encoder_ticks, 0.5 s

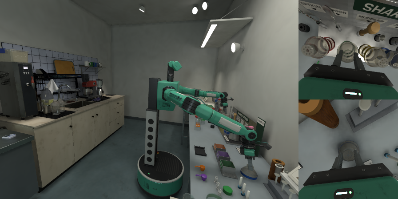R joints 90 64 -114 72 -89 56 -152, 649 -597 62, 20 -7 -98, -32 -95 0, 35. L joints 75 41 -74 87 69 -87 44, 701 255 172, 22 0 -98, 0 -100 0, 36. Torso joints 638. Base. Camera 225 -1463 605, -26 94 -20, 96 27 4
3070,2771,750,2864,1039,2686,323,35,2902,2514,1211,3039,2838,1061,2548,36,638,0,0,2048

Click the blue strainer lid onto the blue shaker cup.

3102,2785,760,2885,1032,2726,327,22,2902,2513,1211,3039,2841,1055,2547,22,636,0,0,2048
